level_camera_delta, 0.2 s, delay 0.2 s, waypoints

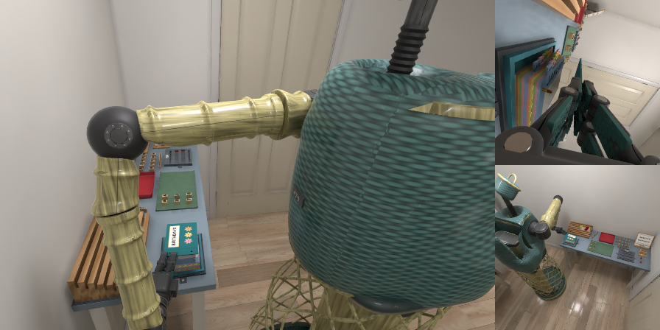R -201 695 569, -6 5 100, 0 -100 5, 3. Base. Camera 1596, 4 50 87, 100 -8 0

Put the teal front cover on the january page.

R509525505500500498497 B500500501
